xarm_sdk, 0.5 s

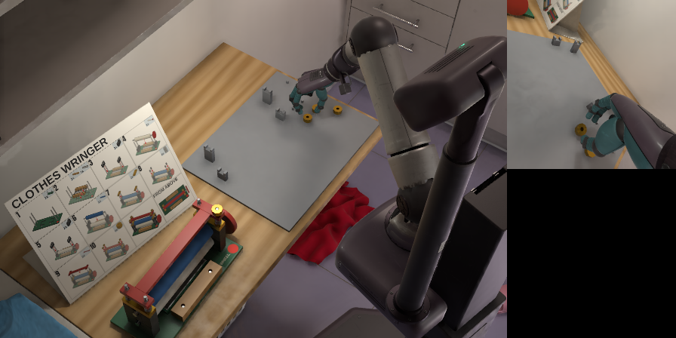R 585 -159 58, 0 0 -100, 68 73 0, 31, tips 15 24 124, 24 70 126, 6 70 125, -10 40 66, -22 39 59. Base. Camera -411 837 1534, 49 -39 -78, -62 -78 0
arm.set_servo_cartesian([585.3, -158.9, 57.9, -179.9, -0.1, 136.8])
arm.set_gripper_position(276)
arm.move_thumb(14.8, 23.7, 124.5)
arm.move_index(23.5, 69.5, 125.7)
arm.move_middle(6.2, 70.2, 125.1)
arm.move_ring(-9.7, 40.4, 66.1)
arm.move_little(-21.6, 38.9, 59.2)
base.move(0.0, 0.0, 0.0)

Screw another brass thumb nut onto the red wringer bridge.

arm.set_servo_cartesian([585.5, -158.4, 55.2, -179.9, 0.0, 136.8])
arm.set_gripper_position(273)
arm.move_thumb(14.5, 23.6, 124.4)
arm.move_middle(6.1, 70.2, 125.0)
arm.move_ring(-9.7, 40.4, 66.3)
arm.move_little(-21.3, 38.9, 58.9)
base.move(0.1, 0.1, 0.0)
